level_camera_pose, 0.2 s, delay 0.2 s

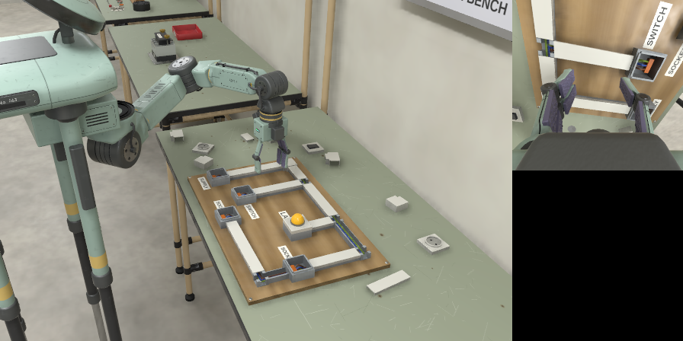R 42 781 1330, 0 100 -1, -86 0 -50, 71. Base. Camera 876, 0 52 86, 100 0 0
R510695583500600499414500450071 B500500500

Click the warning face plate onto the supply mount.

R512698612500600500412500452071
